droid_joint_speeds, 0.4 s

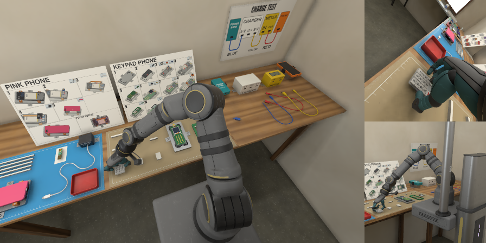R joints 11 49 49 112 -2 16 -67, 369 300 7, 0 0 -100, 1 100 0, 28, tips 13 11 91, 13 68 91, 6 37 63. Torso joints 528. Base. Camera 11 134 692, 59 -21 -78, -33 -94 0

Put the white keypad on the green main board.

[0.00, 0.00, 0.00, 0.00, 0.00, 0.00, 0.00, 0.76, 0.000, 0.007, 0.000, 0.000, -0.015, 0.000, 0.000, 0.000, 0.000, 0.000, 0.000, 0.000, 0.000]
